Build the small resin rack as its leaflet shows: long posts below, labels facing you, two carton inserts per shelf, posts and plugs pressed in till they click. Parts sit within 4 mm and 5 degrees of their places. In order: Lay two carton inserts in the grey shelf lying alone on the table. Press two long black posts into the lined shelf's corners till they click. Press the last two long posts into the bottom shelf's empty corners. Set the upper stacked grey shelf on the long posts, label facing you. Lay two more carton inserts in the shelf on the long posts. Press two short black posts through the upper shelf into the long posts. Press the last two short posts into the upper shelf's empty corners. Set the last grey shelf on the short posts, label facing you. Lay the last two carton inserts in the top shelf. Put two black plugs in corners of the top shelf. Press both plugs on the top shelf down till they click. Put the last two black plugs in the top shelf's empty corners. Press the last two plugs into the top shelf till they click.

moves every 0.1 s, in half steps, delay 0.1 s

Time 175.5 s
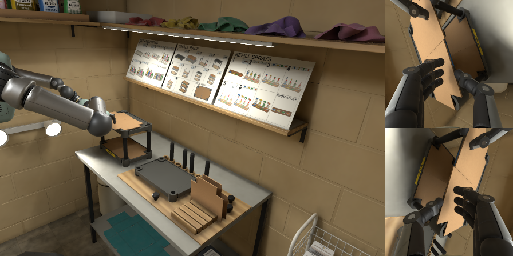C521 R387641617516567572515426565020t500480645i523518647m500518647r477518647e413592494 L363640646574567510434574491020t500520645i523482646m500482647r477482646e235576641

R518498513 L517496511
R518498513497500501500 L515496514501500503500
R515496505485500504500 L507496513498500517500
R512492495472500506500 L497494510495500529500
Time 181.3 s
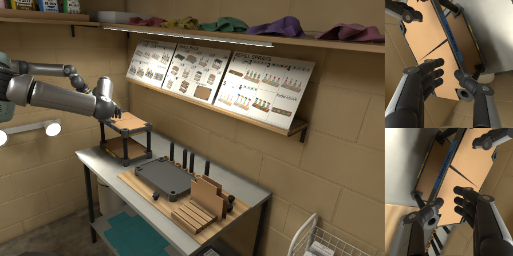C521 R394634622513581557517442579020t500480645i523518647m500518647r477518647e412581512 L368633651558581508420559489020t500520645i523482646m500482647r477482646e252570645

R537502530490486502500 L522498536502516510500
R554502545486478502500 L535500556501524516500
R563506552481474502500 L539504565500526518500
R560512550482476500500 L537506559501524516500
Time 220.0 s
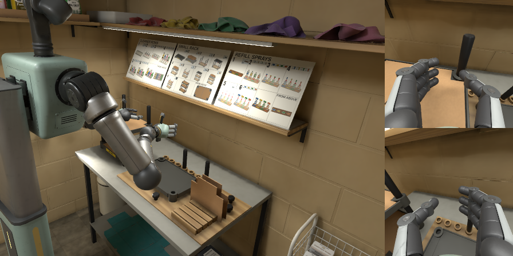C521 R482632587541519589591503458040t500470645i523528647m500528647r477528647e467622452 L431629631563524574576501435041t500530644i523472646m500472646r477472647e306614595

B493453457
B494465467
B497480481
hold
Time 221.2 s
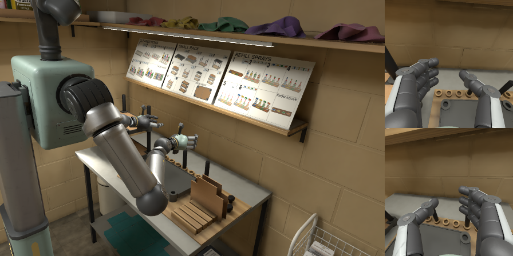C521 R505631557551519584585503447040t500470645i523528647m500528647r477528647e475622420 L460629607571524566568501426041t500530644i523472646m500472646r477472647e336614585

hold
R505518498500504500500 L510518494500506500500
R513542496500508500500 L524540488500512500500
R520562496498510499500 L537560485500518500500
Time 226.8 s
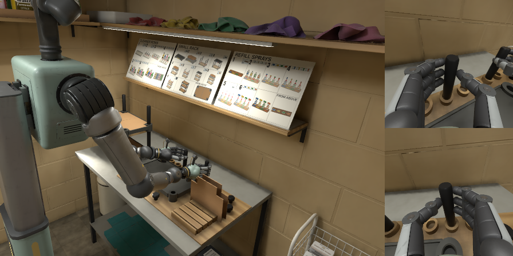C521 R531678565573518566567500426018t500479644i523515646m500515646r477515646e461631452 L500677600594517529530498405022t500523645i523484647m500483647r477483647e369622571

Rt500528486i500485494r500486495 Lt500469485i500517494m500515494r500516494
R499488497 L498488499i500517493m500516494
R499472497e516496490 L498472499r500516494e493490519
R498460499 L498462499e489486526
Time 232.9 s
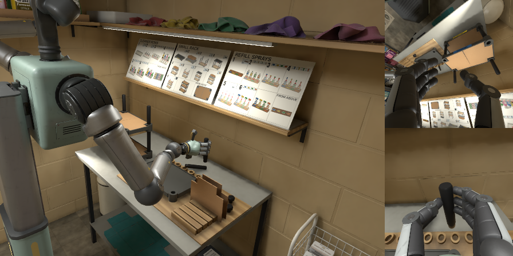C521 R527643565569519570571500430018t500480644i523515646m500515646r477515646e471628438 L343577609544590506488499599044t500532645i523470647m500470647r477470647e270516539

B502493488
B503485477
B504479466
R506500492 B505473456
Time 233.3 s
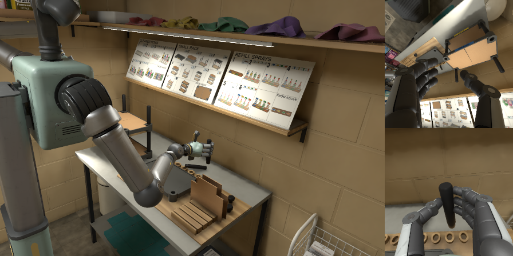C521 R532643558572518567569499427018t500480644i523515646m500515646r477515646e472628433 L350577608544590505492499600044t500532645i523470647m500470647r477470647e275516541

B506467447
B506461439
B506459433
B507455426
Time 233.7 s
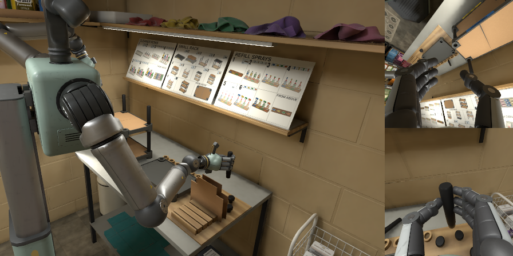C521 R556643523581519555557500417018t500480644i523515646m500515646r477515646e477628409 L384577601544590498507499600044t500532645i523470647m500470647r477470647e298516547

B507453424
B507453424
B507453424
B507454425
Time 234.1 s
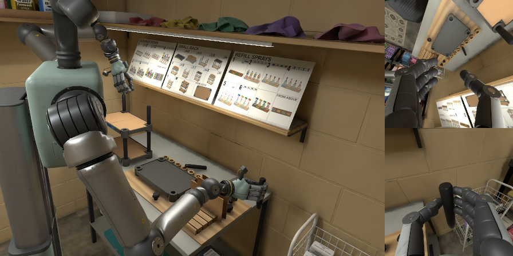C521 R579643465592519535536500407018t500480644i523515646m500515646r477515646e475628373 L430577581542590488530499595044t500532645i523470647m500470647r477470647e334516549

B507456428
B507459433
B506462439
B505467446
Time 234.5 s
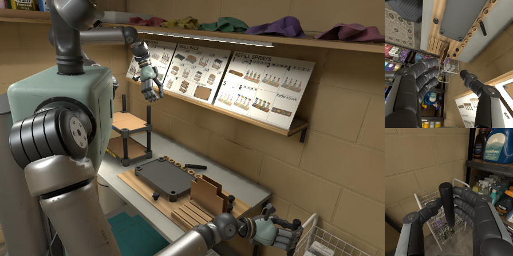C521 R588643408597519514515500401018t500480644i523515646m500515646r477515646e467628341 L468577553538590479551499586044t500532645i523470647m500470647r477470647e367516543

L496498500 B505472455
B504479465
B503486476
B503491485
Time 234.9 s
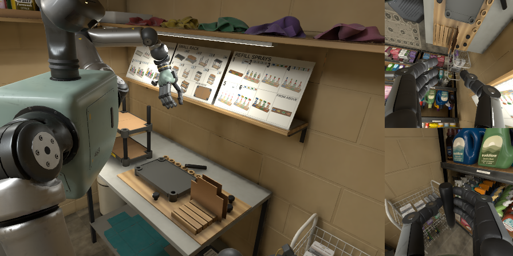C521 R587643370598519501501500400018t500480644i523515646m500515646r477515646e457628321 L489576531535590474562498578044t500532645i523470647m500470647r477470647e387516535

hold
L508498488500500500500
hold
hold
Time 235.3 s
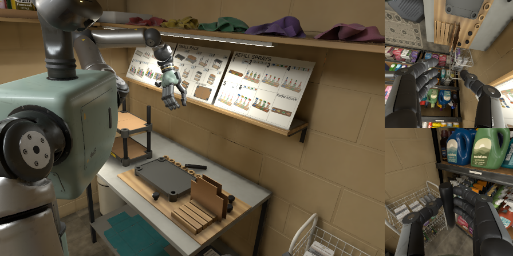C521 R585643364598518498498499400018t500480644i523515646m500515646r477515646e455628318 L491576528535590472564499577044t500532645i523470647m500470647r477470647e391516534

L502500496
hold
hold
hold
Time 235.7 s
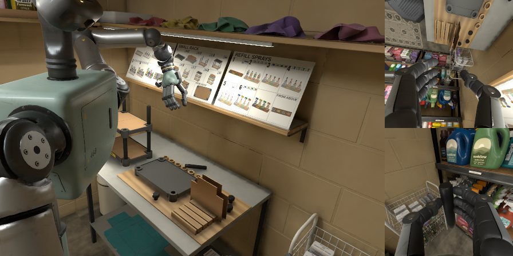C521 R586643364598518498498500400018t500480644i523515646m500515646r477515646e455627317 L492576528535590472564499577044t500532645i523470647m500470647r477470647e392516534

R504504497 L504502497
R501510498e500510504 L502508496e498508499
R501518498e500518504 L502516496e496518498
R501526498e500526504 L502522496e496524498
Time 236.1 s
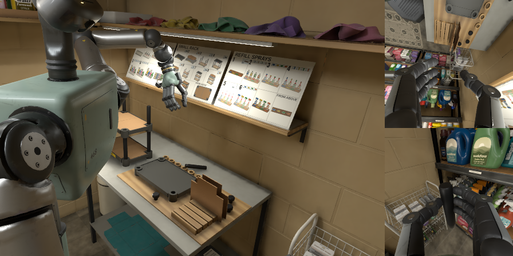C521 R586644364598518498498500400018t500480644i523515646m500515646r477515646e455628317 L492578528535590472564499577044t500532645i523470647m500470647r477470647e392516534

R504528497e503530504 L504526497e498528499
R504536497e503536504 L504534497e498534499
R504540497e500540504 L502540496e498538499
R501548498e499544506 L502546496e498542499
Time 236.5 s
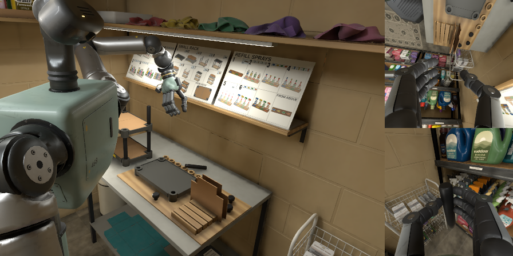C521 R586651364598518498498500400018t500480644i523515646m500515646r477515646e456634317 L492584528535590472564499577044t500532645i523470647m500470647r477470647e392523534

R501554498e499546506 L502550496e497544501
R501552498e499544506 L502550496e497544501
R502546496e500542504 L504542497e498542499
R504544497e502542505 L504540497e498542499
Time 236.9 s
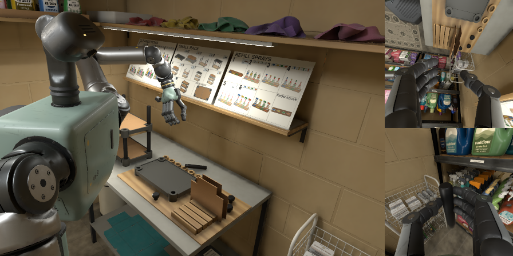C521 R586661364598518498498500400018t500480644i523515646m500515646r477515646e455644318 L492595528535590472564499577044t500532645i523470647m500470647r477470647e392532534

R504542497e502542505 L502540496e498540499
R501544498e500542504 L502542496e498542499
R501540498e501540503 L504538497e498538499
R501542498e500542504 L504540497e498540499
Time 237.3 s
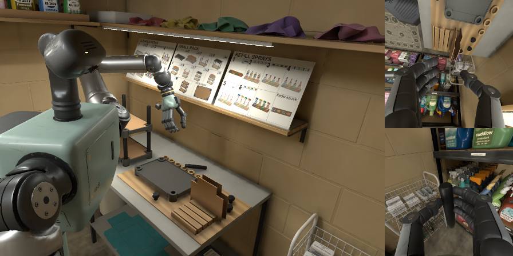C521 R586671364598518498498500400018t500480644i523515646m500515646r477515646e455653318 L492604528535590472564499577044t500532645i523470647m500470647r477470647e392541535

R504540497e500542504 L502538496e498540499
R503544499e500542504 L502542496e498542499
R501542498e501540503 L502540496e498540499
R501540498e501540503 L502538496e498540499
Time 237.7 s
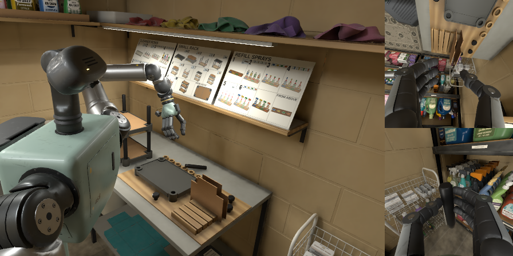C521 R586679364598518498498500400018t500480644i523515646m500515646r477515646e455661318 L492613528535590472564499577044t500532645i523470647m500470647r477470647e392550535

R502540496e501540503 L504536497e498538499
R502542496e501542503 L504538497e498540499
R503542499e501542503 L502538496e498540499
R503542499e502542505 L502542496e498540499
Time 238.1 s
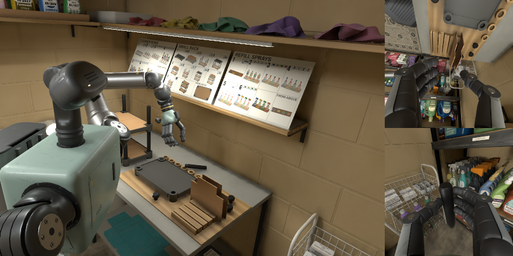C521 R586688364598518498498500400018t500480644i523515646m500515646r477515646e455670318 L492621528535590472564499577044t500532645i523470647m500470647r477470647e392559535

R501544498e500542504 L502544496e498542499
R501544498e501542503 L504542497e498542499
R501542498e501542503 L504538497e498540499
R504540497e501542503 L502538496e498540499
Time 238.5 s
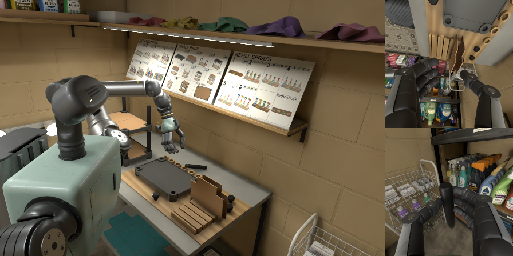C521 R586697364598518498498500400018t500480644i523515646m500515646r477515646e455679318 L492631528535590472564499577044t500532645i523470647m500470647r477470647e392568535

R502544496e500542504 L501542498e498542499
R501544498e500542504 L501542498e498542499
R501542498e501540503 L504538497e498540499
R503542499e503542504 L504540497e498540499
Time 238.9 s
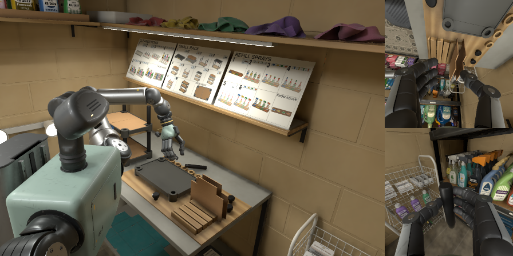C521 R586706364598518498498500400018t500480644i523515646m500515646r477515646e455688318 L492639528535590472564499577044t500532645i523470647m500470647r477470647e392577535

R503542499e501542503 L502540496e498542499
R501542498e501542503 L502540496e498542499
R501542498e501542503 L502540496e498540499
R501544498e501542503 L501542498e498540499
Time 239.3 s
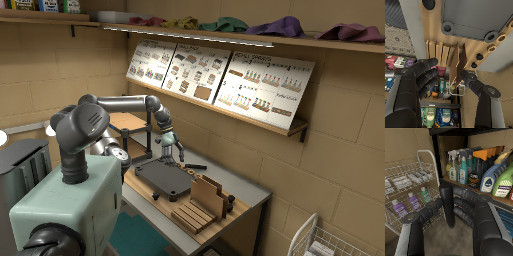C521 R586715364598518498498500400018t500480644i523515646m500515646r477515646e455697318 L492648527535590472564499577044t500532645i523470647m500470647r477470647e392586534

R503542499e501542503 L501542498e498542499
R504544497e500542504 L504542497e498542499
R502544496e500542504 L504542497e500542500
R501544498e501542503 L502542496e498542499
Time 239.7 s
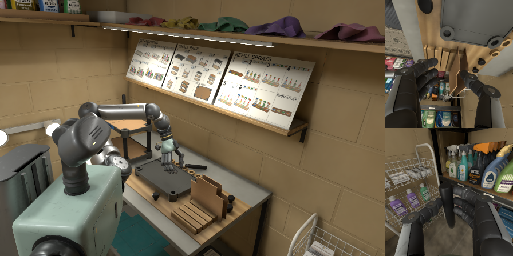C521 R586724364598518498498500400018t500480644i523515646m500515646r477515646e455706318 L492658527535590472564499577044t500532645i523470647m500470647r477470647e392595534

R501542498e501542503 L501538498e498540499
R501542498e501542503 L501538498e498540499
R501540498e501540503 L504538497e498540499
R501542498e501540503 L504540497e500542500
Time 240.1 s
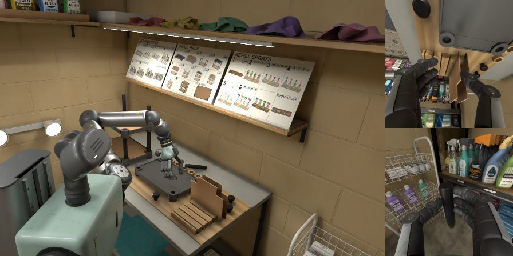C521 R586733364598518498498500400018t500480644i523515646m500515646r477515646e455715318 L492666528535590472564499577044t500532645i523470647m500470647r477470647e392604534

R501540498e501540503 L502538496e498540499
R503536499e502540501 L501534498e497538496
R503526499e503534499 L501524498e499532497
R501520498e502524501 L501518498e498524499
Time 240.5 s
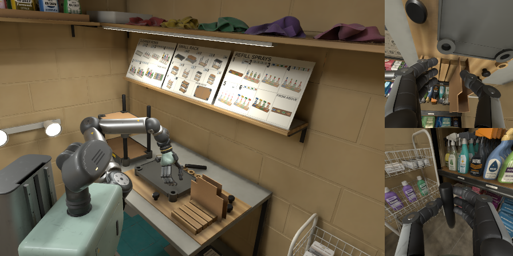C521 R586741364598518498498500400018t500480644i523515646m500515646r477515646e455724318 L492674527535590472564499577044t500532645i523470647m500470647r477470647e392612534

R501514498e501514503 L504512497e500514500
R501510498 L504508497
hold
hold
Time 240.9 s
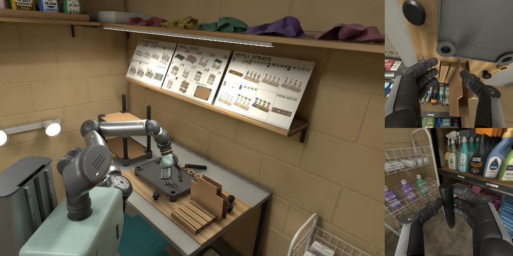C521 R586742364598518498498500400018t500480644i523515646m500515646r477515646e455728318 L492676527535590472564499577044t500532645i523470647m500470647r477470647e392616534

hold
R503504504 L509504518506514501500e521506515
R504506506 L518506540513532502500e546498525
R506508510500498500500 L527510558517546502500
R508508511 L530512569521554502500
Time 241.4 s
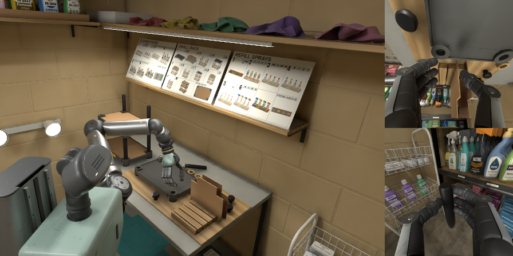C521 R586743364598518498498500400018t500480644i523515646m500515646r477515646e456728318 L493677532531591473572496569044t500532645i523470647m500470647r477470647e397616537

R507508513500498500500 L531510572524558501500
R507508513 L531510576524560501500
R505508512502498501500 L531510576524558501500
R505508512 L531510576524558501500
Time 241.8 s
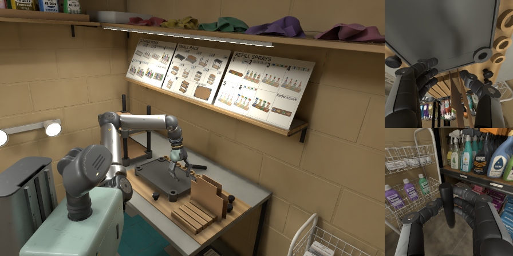C521 R587744368598518499499499400018t500480644i523515646m500515646r477515646e457728321 L500679548519595476595489531044t500532645i523470647m500470647r477470647e415605538

R506508510500498500500 L531510576524560501500
R505506507 L533508577521562502500
R504506504 L535508578518560505500
R503504504 L535506581514560507500
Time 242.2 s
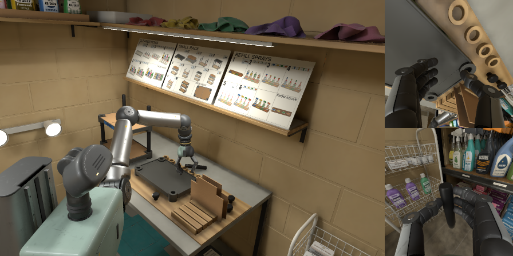C521 R588745370598518500500500400018t500480644i523515646m500515646r477515646e458729322 L507681565509599486598489483044t500532645i523470647m500470647r477470647e436597534

L540504581512562508500
R503502499 L541504579511562510500
L538506580510562512500
R503502499500498500500 L540506581508560511500
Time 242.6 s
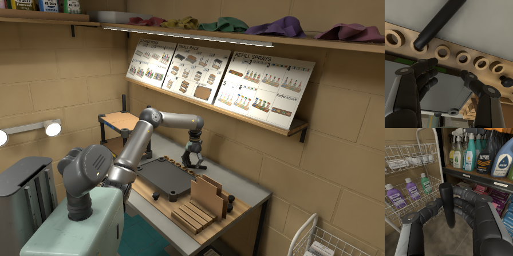C521 R589745371598518500500500400018t500480644i523515646m500515646r477515646e458729323 L515683583497600492580498440044t500532645i523470647m500470647r477470647e464597528

L540506581508560511500
R501502498 L540504581508562511500
L535504569509554509500
L526506556508544506500
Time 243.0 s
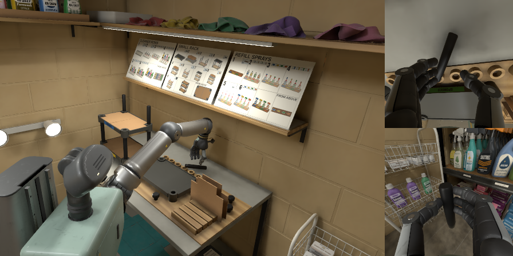C521 R589745371598518501501500400018t500480644i523515646m500515646r477515646e458729323 L524684601487599501544507411044t500532645i523470647m500470647r477470647e484613527

L515502528503524504500
L504500506502506501500
hold
hold
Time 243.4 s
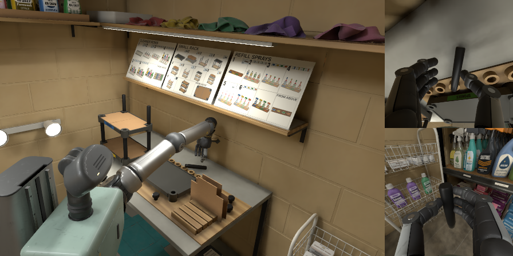C521 R589745371598518501501499400018t500480644i523515646m500515646r477515646e458729322 L528685610484598507524511404044t500532645i523470647m500470647r477470647e488625530

hold
hold
R503504499 L500502496
R505506498 L501504494
R505506498 L502504492
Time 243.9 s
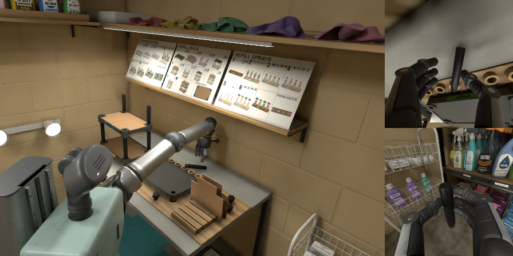C521 R589745371598518501501500400018t500480644i523515646m500515646r477515646e458729323 L528685610485599507525511404044t500532645i523470647m500470647r477470647e488625530

hold
hold
hold
L511510483496502504500e502526510
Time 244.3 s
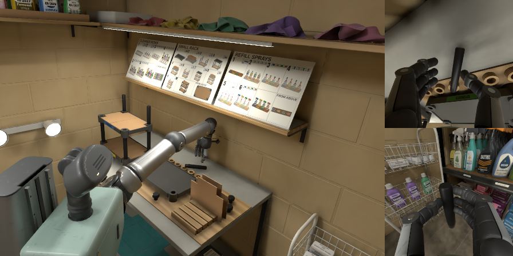C521 R589746371598518501501500400018t500480644i523515646m500515646r477515646e459729323 L528685609485599507525511404044t500532645i523470647m500470647r477470647e488624530

L519520471492502507500e510542512
L513528475492500507500e507544508
L502532483496500504500
L495534488496500503500
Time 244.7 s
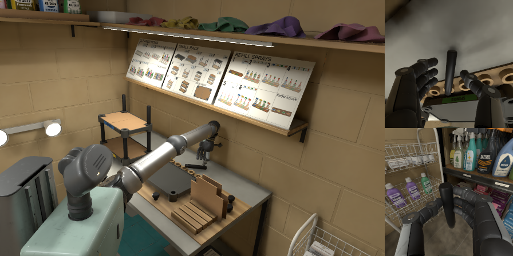C521 R589746371598518501501500400018t500480644i523515646m500515646r477515646e459728323 L531690606480598503524508403044t500532645i523470647m500470647r477470647e490629530

L495532493
L493534496
L494532495
L496516494
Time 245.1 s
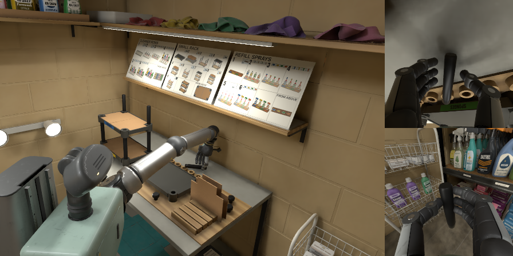C521 R589746371598518501501500400018t500480644i523515646m500515646r477515646e459728323 L530698605479598502524507403044t500532645i523470647m500470647r477470647e490630530

hold
L500500496
hold
Lt500498500i500502500m500503500r500503500
